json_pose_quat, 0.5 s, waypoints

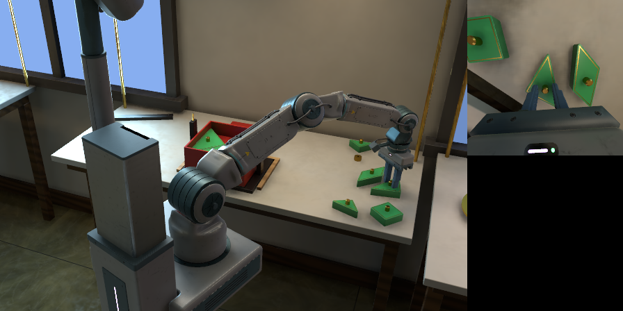R 717 -231 41, 0 0 -100, 43 90 0, 28. Base. Camera -670 -735 939, 66 56 -50, 65 -76 0
{"arm": {"position": [0.717, -0.231, 0.041], "rotation": [0.002, -0.220, -0.975, 0.000], "gripper": 0.028}, "base": [0.000, 0.000, 0.000]}

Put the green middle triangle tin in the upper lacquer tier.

{"arm": {"rotation": [0.001, -0.218, -0.976, -0.002], "gripper": 0.000}, "base": [0.000, 0.000, -0.001]}
